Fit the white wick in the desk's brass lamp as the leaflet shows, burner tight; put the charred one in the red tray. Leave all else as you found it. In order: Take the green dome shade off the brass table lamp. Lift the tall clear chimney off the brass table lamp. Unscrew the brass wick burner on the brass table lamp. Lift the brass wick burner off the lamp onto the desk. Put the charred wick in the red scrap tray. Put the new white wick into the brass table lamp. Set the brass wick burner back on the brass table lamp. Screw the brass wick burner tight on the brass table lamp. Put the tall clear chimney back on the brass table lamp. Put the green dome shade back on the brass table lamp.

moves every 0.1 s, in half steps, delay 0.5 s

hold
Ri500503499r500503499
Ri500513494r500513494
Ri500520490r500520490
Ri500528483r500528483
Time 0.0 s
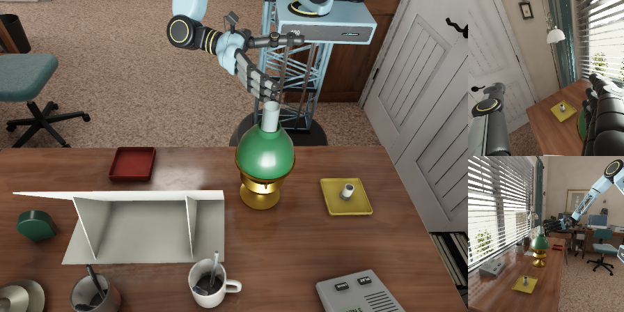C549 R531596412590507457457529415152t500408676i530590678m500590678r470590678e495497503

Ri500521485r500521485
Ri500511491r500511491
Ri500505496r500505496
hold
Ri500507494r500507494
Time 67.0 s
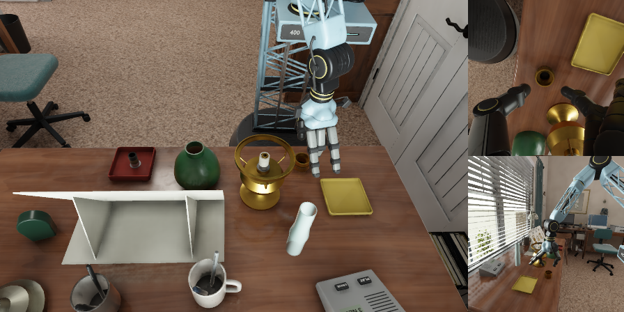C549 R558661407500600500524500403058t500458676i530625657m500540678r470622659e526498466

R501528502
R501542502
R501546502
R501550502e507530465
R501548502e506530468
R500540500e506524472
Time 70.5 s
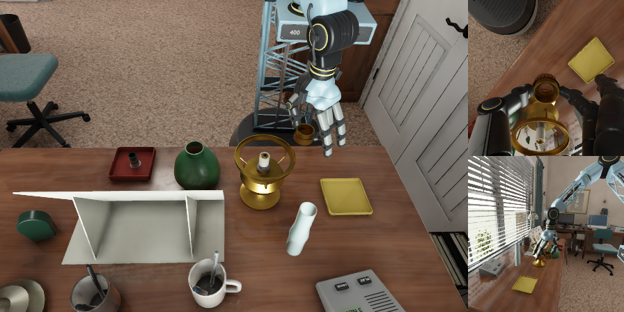C549 R551637403499600500575500434044t500465675i530597675m500533678r470597675e514493483

R420522436501454502500
R439526451500468500500
R457522465498480501500
R473514479498488501500
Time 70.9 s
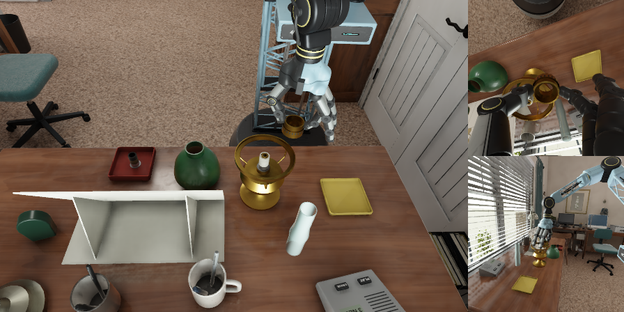C549 R536624391500600500597500477044t500465675i530595676m500533678r470596676e502500486

R486506490
hold
hold
hold
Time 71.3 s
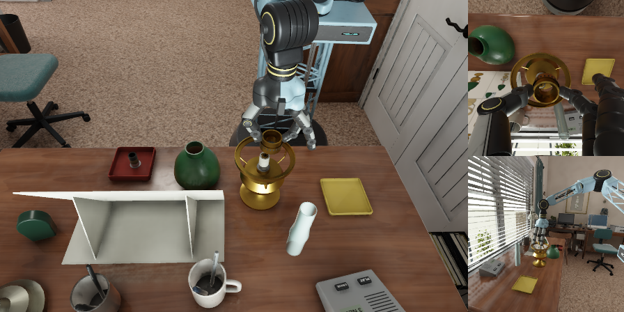C549 R523629380501600500600499502044t500465675i530595676m500533678r470596676e493512481

R501514502
R502528503
R502540503
R500540504e492518491
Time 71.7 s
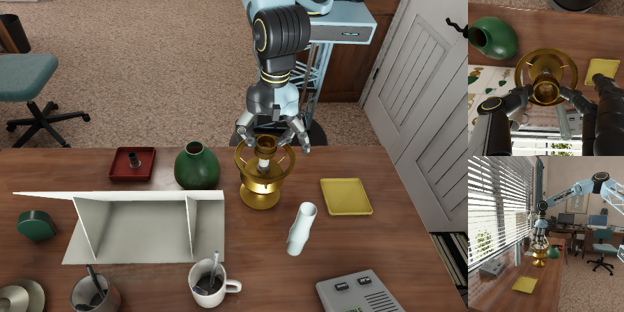C549 R522629379500600500600500505044t500465675i530595676m500533678r470596676e492513480

R500540504e491520489
R501540502e493520488
R500538500e494518487
R500536500e495518489
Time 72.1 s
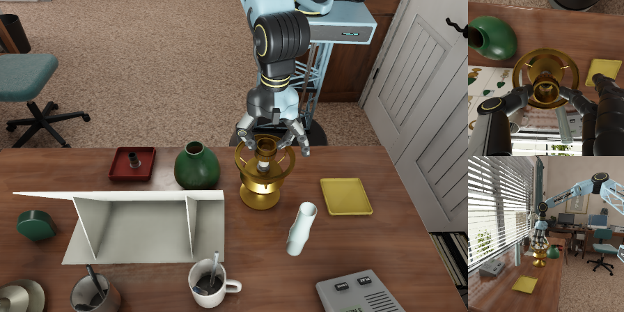C549 R522634379500600500600500505044t500465675i530595676m500533678r470596676e492515479

R500528500e496514490
R500520500498504501500e500508493
R500510500498528501500e510494494
R501502502500556500500e521482492
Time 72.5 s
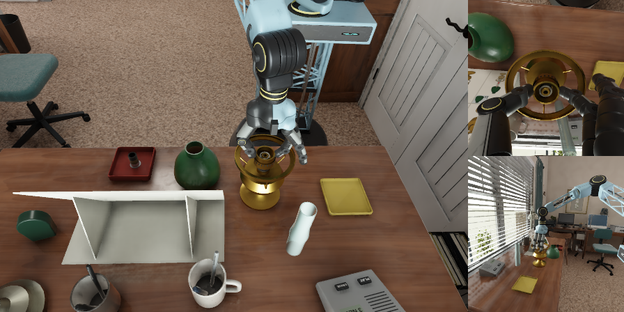C549 R522642380500600500600500505044t500465675i530595676m500533678r470596676e490519476

R499502503500580500500
R499502503500594500500
R499502503500598500500e540468489
R499502503502600499500
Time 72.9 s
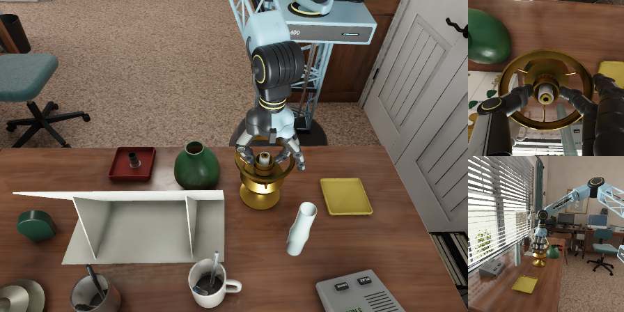C549 R522647379500600499600500498044t500465676i530595676m500533677r470596676e490520475

R498502504502600499500
R498502504500602500500e544470487
R498502504500602500500
R498502504500602500500
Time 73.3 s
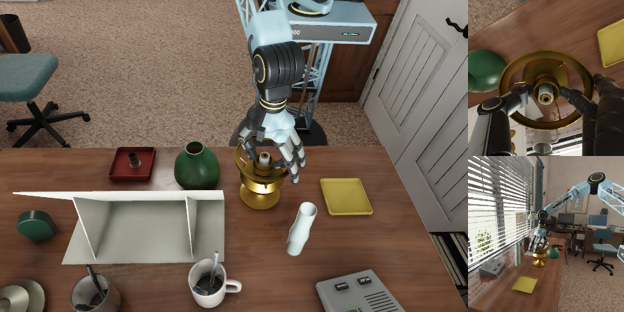C549 R522647379500600499581500441044t500466676i530595676m500533677r470596676e498514473

R498502504502604499500
R498502504500604500500e545478486
R496502505500604500500
R497502507500604500500
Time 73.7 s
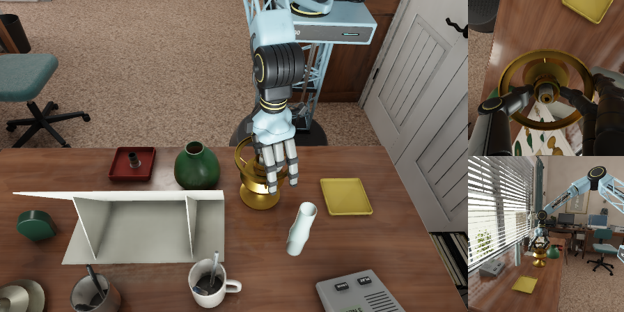C549 R522647379500600499524499403044t500467676i530595676m500534677r470596676e506508470

R497502507502606499500
R497502507502608499500e545484486
R497502507500610500500
R497502507500608500500
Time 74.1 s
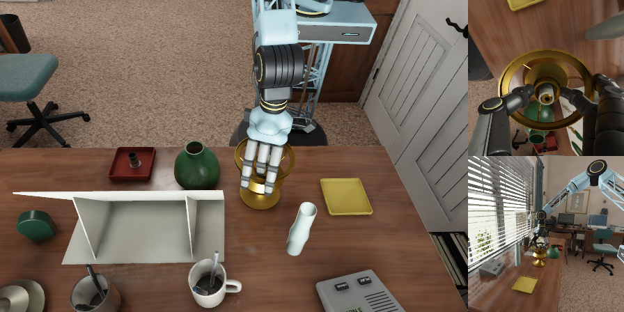C549 R522647379500600499454499411044t500467676i530595676m500534677r470596676e516504467

R500502507499608498500
R499502506499608498500e545492486
R500502507502608499500
R500502507502608499500
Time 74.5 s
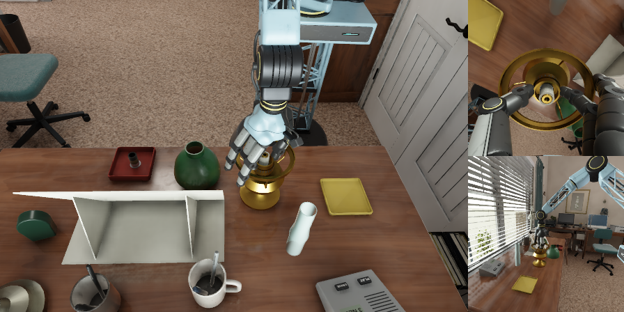C549 R522647379500600500406500466044t500467676i530595676m500534677r470596676e526500464

R501502506500608500500e547496485
R501502506500604500500
R503502505499592498500
R503502505500570500500
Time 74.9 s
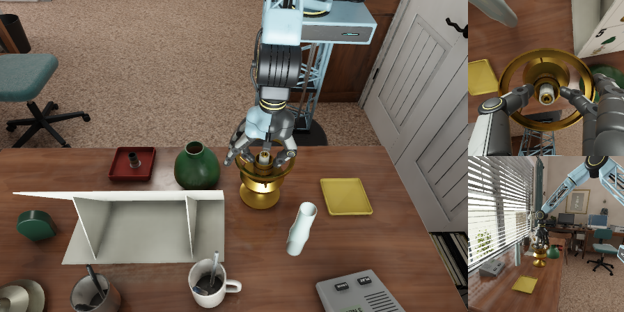C549 R522647379500600499408500540044t500466676i530595676m500534677r470596676e536498462

R503502505502538499500
hold
hold
hold
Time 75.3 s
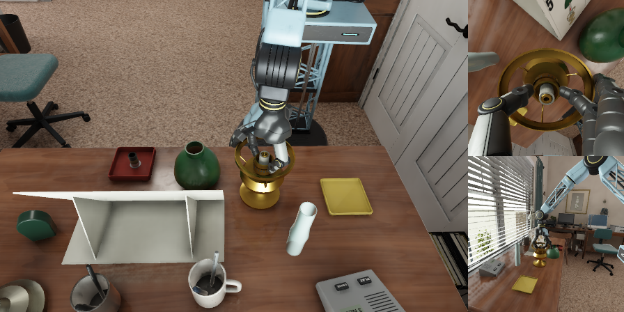C549 R521647379500600499456501590044t500466676i530595676m500533677r470596676e545497459

Rt500521493i500499500m500469489r500499500
R505500504t500509498m500486497
Rt500499500i500501500m500500501r500501500
R505498504500494500500i500501500m500501500r500501500
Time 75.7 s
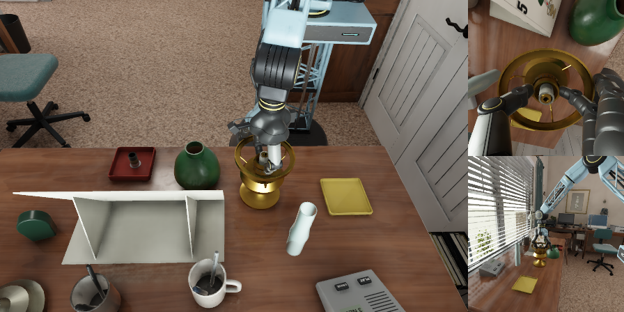C549 R521647379500600500472500596044t500465676i530595676m500533677r470596676e547497458

R505498504500470500500
R501496502500442500500t500501500m500501500
R499496503500416500500t500499500m500502500e457498515
R498494501500402500500t500495500i500507497m500506500r500507497
R501494502500396500500t500494499i500516491r500517490
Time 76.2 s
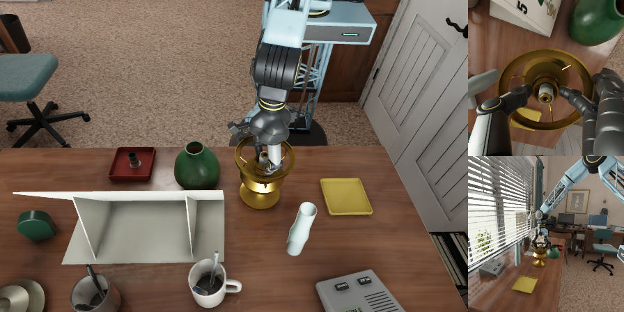C549 R521647380500600500472500596047t500463676i530596676m500534678r470596676e547497458

R500494500500394500500t500496499i500520487m500503500r500517490e451506519
R500496500501394502500i500517488r500516489
R498496501500394500500t500501500i500513490r500513490
R502498499502394499500t500501500i500509493r500510492e447510517
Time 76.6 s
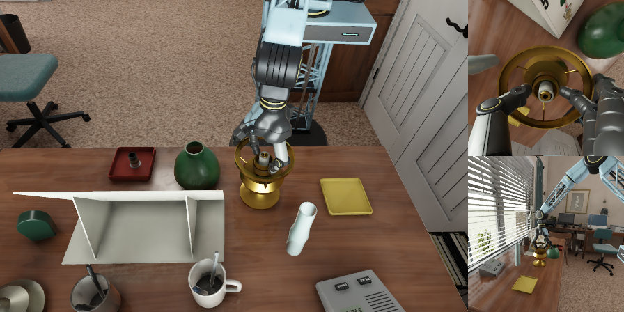C549 R522646380500600500433500575051t500461676i530596676m500536678r470596676e540497461

R500498500502394499500
R498500501500394500500i500503498r500503497
R500500500500394500500e448518516
R500500500500394500500r500501499
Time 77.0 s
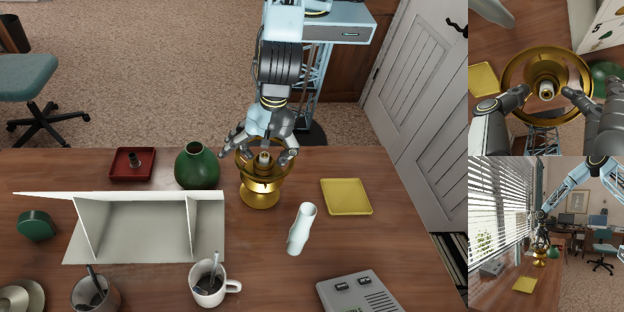C549 R522645380499600500400499509059t500457676i530617663m500540678r470616664e532498464

R498500501500396500500i500501499
R499502503501398502500e450522514
R500500500501400502500i500502498
R500502500502400499500
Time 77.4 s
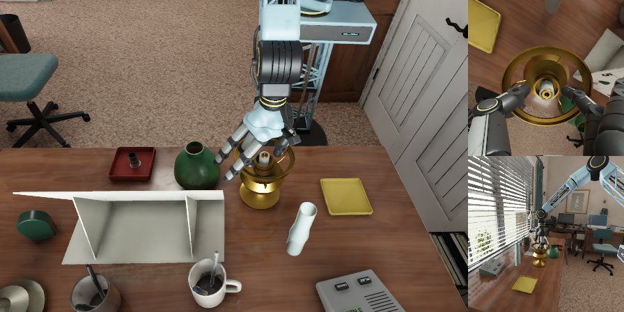C549 R522645380500600500421500439059t500458676i530624658m500540678r470623658e521501467

R500502500502400499500
R500504500500398500500e451530512
R500504500500398500500
R498506501500400500500e451536512
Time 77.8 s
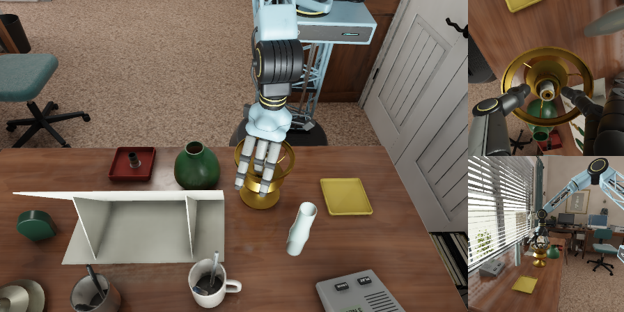C549 R522645380499600500483500401059t500458676i530623659m500540678r470625657e511505470

R500506500500400500500
R500508500500402500500e459538509
R500506500500408500500e462536507
R500506500501418502500
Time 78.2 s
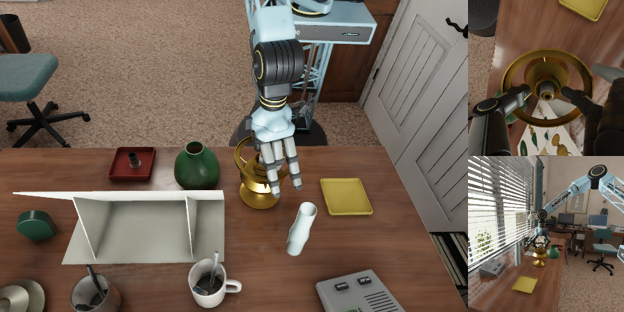C549 R522645380500600500552500415059t500458676i530623659m500540678r470624657e502511472

R500504500498438501500
R502502499498466501500
R500500500500490500500e492508503
hold
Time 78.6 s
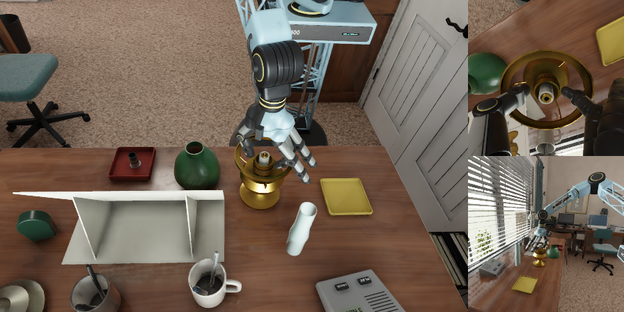C549 R522647380500600500595500468058t500458676i530623659m500540678r470624657e493518474

Rm500501500
Rt500501500i500502498m500499500
R502498499t500505500m500495500
R501498497t500508500m500492500
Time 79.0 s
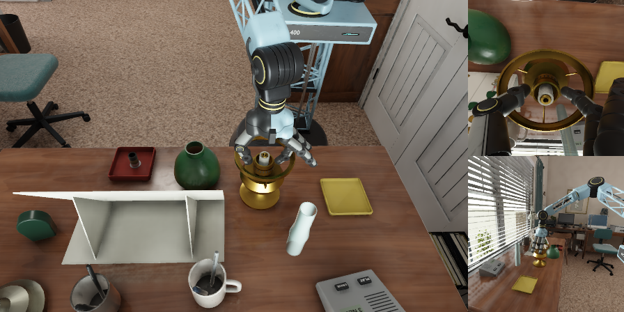C549 R522647380500600500600500505058t500458676i530623659m500539678r470624657e490521475

R501498497t500510500m500495500
Rt500505500m500500501
Rt500506498i500501499m500489497r500498502
Rt500515496i500498502m500474492r500494505
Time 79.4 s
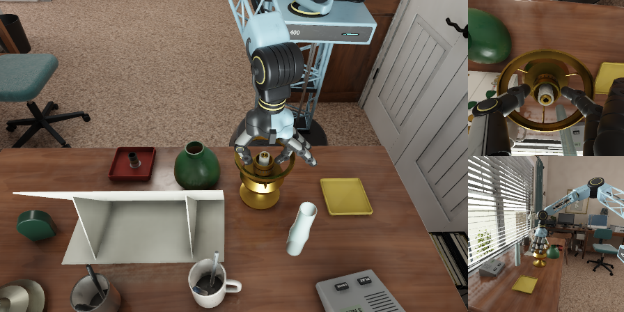C549 R522647380500600500600500504058t500458676i530622659m500539678r470624657e490521475

Rt500523492i500494505m500462485r500493506
R500498500500504500500i500492506m500465487r500492506
R500498500500526500500t500525492i500492506m500464486r500492506
R500498500500554500500i500494504r500492506
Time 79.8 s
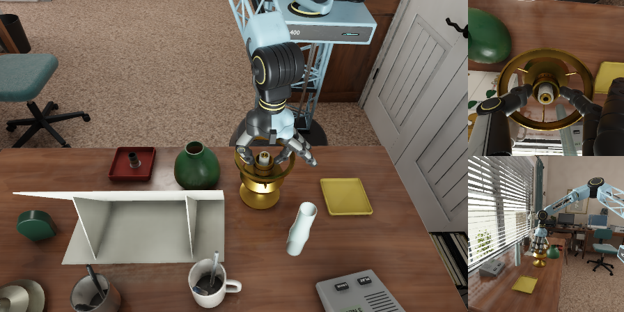C549 R522647379500600500600500504049t500463676i530622660m500536678r470624657e490521474

R500498500500578500500i500498501r500492505e530472491
R500498500500590500500r500492505
R500498500500596500500i500503498r500492505e539468490
R500498500500598500500r500492505
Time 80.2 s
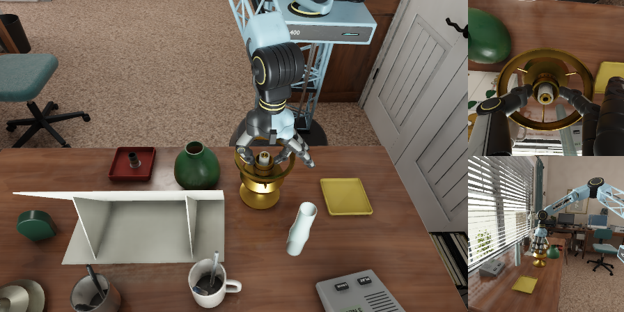C549 R522647379500600500600500502044t500464675i530613667m500532677r470616663e491521474

R500498500500598500500i500504497r500492504
R500498500500598500500i500503498r500493503e544470487
R500498500500600500500
R500498500500602500500r500497502e544474487
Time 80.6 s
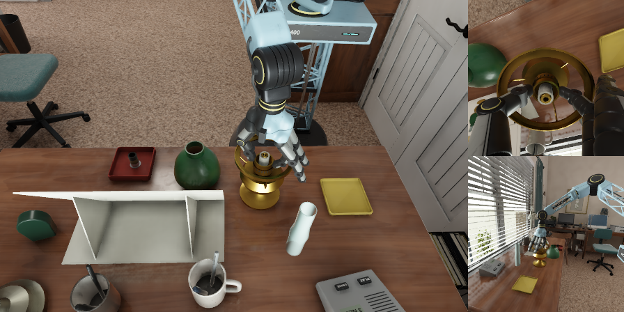C549 R522647379500600500586500449044t500465675i530604673m500533677r470607670e497515472

R501498502500602500500
R501498502500602500500
R501498502500602500500e546478488
R501498502500602500500
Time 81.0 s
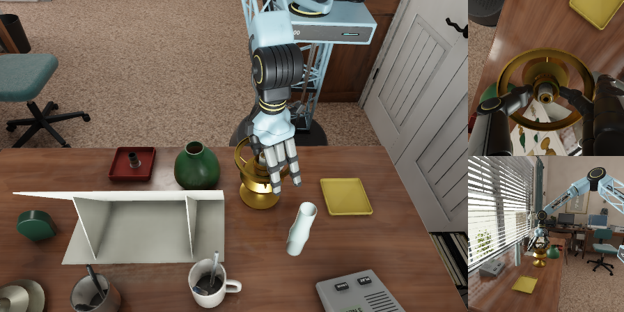C549 R522647379500600500534500406044t500465675i530604673m500533677r470597675e506509470

R499498503500604500500
R501498502500606500500
R501498502500608500500e545484486
R501498502499606498500
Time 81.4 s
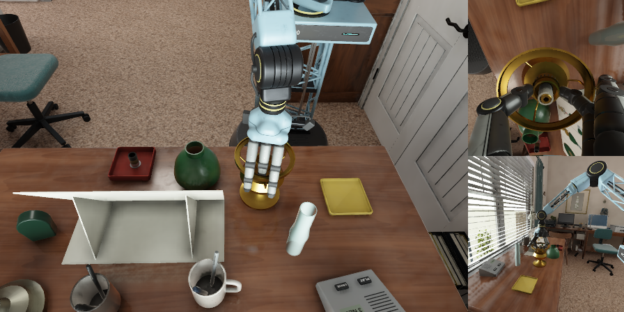C549 R522647379500600500463500407044t500465675i530605672m500533677r470596676e516504467

R502500503499606498500
R502498503500606500500
R502498503500606500500
R502500503500606500500e545494486
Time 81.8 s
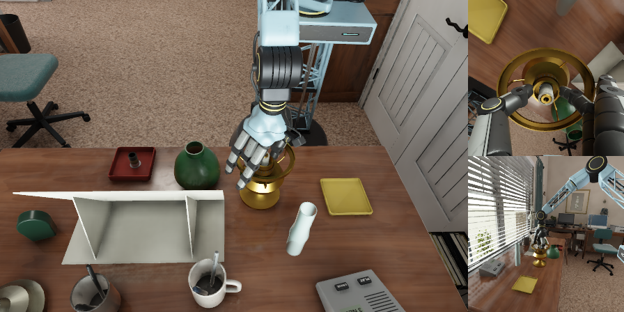C549 R522647379500600500410500456044t500465675i530605672m500533677r470596676e526500464

R504498502499608498500
R504498502499604498500
R504498502499590498500
R504498502500570500500
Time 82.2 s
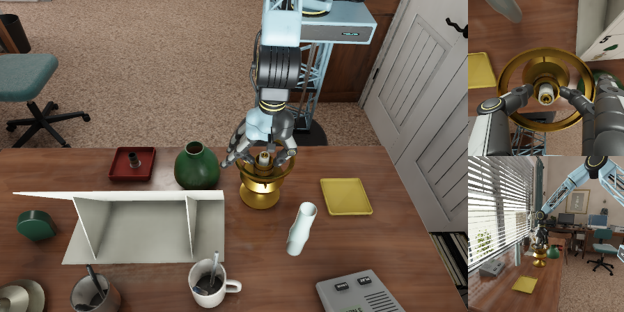C549 R522647379500600500405500530044t500465675i530605672m500533677r470596676e536498461

R504498502500538500500
hold
R504498502499500498500
hold
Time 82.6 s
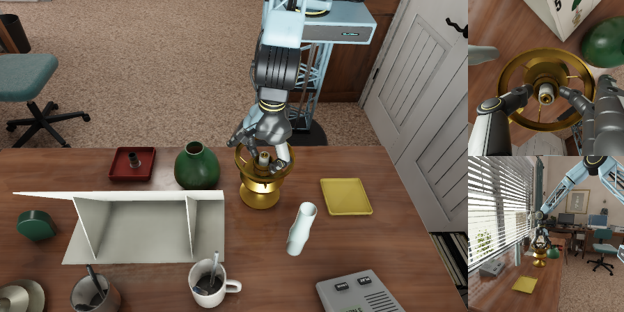C549 R521647379500600500450500586044t500465675i530605672m500533677r470596676e545498458

Rt500522493m500467488r500500499
R506498501500498500500t500510498i500501499m500485496r500499500
Rt500499500i500501500m500500501r500501500
R506496501i500501500m500501500r500501500
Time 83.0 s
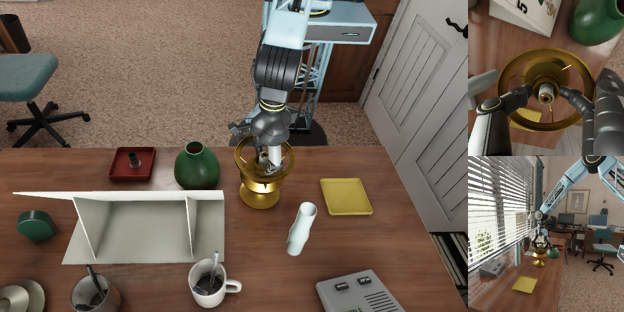C549 R521647379499600500472500596044t500465675i530605672m500533677r470596676e548498457

hold
R503496501500478500500t500500499m500500499
R500498500500450500500t500498500i500501499m500501500r500501499e471500511
R498496501500422500500t500495500i500505497m500504500r500507497
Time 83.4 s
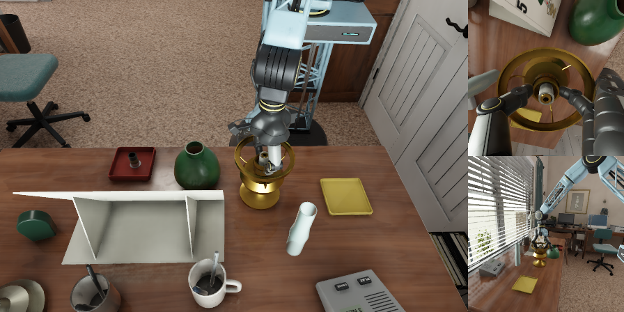C549 R521647379500600500472500596046t500464676i530604673m500534678r470596676e548498457

R498496501500404500500t500495500i500512492m500505500r500516491
R500494500500396500500i500511493r500518489
R500494500500394500500i500514489m500502500r500518487e448504518
R500494500502394499500r500513490
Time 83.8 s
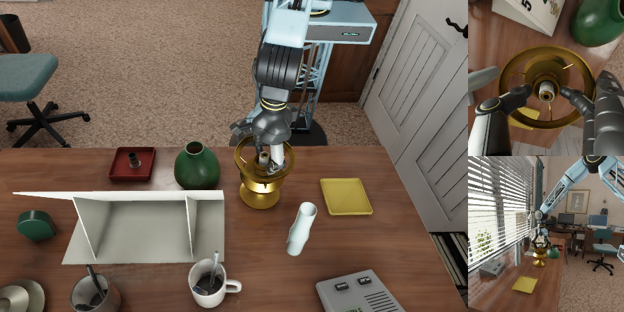C549 R522647379499600500458500591050t500463675i530604673m500536678r470596676e546497458

R498496501502394499500i500509492r500509493
R500498500500394500500i500506495e449510517
R500500500500394500500r500502498
R499500503500394500500r500501499
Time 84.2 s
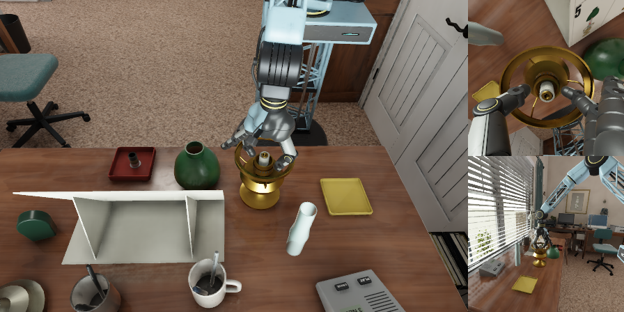C549 R522646379500600500409500542059t500458675i530614666m500540678r470615665e537497462

R501500502500394500500e448516516
R500500500500394500500
R497500499500396500500
R500502500500398500500e449524513
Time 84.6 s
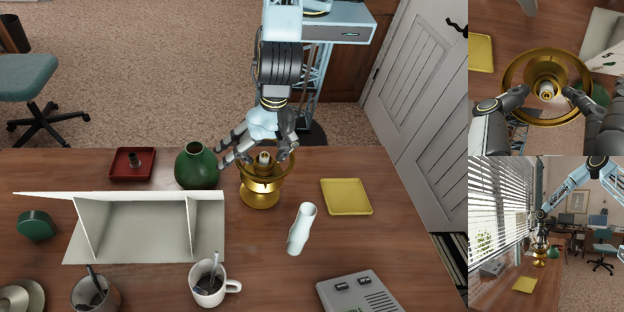C549 R522645379500600500405500468059t500458675i530624657m500540678r470624658e527499465

R501500502501400502500
R500500500501400502500
R500502500502400499500e451530512
R500504500502398499500
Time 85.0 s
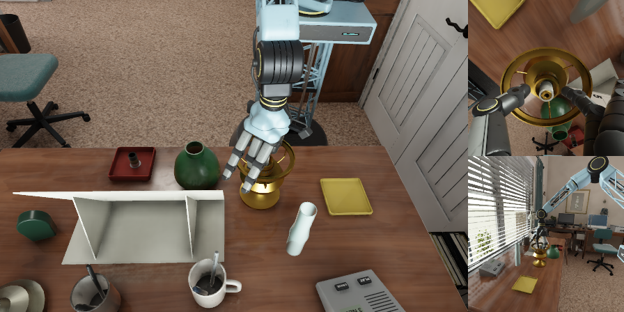C549 R522645379500600500452500412059t500458675i530624657m500540678r470625657e517502468

R498506501500398500500e449534513
R502504499500398500500
R500506500500400500500e454536510
R498506501501402502500
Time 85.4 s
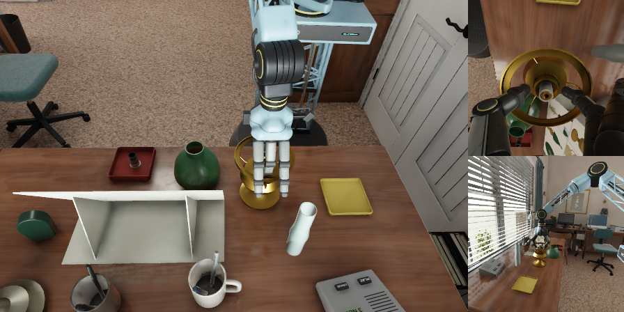C549 R522645379500600500522500402059t500458675i530624657m500540678r470625657e508507470

R500506500498406501500e459536509
R503506501500414500500
R498506501500430500500
R500504500501458502500
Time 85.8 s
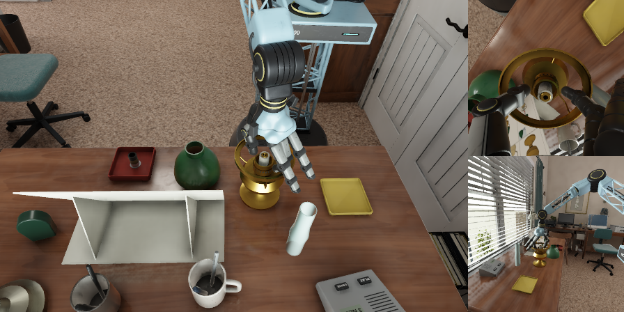C549 R522646379500600500581500441059t500458675i530624657m500540678r470625657e498514473

hold
hold
Rm500500501
Rt500503500m500497500
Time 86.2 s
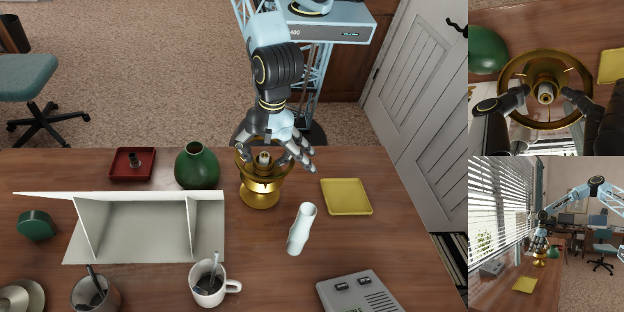C549 R522647380500600500600500498059t500458675i530624657m500540678r470625657e491520474

Rt500507500m500493500
Rt500510501m500494500
Rt500504500m500495500
Rt500499500m500498500
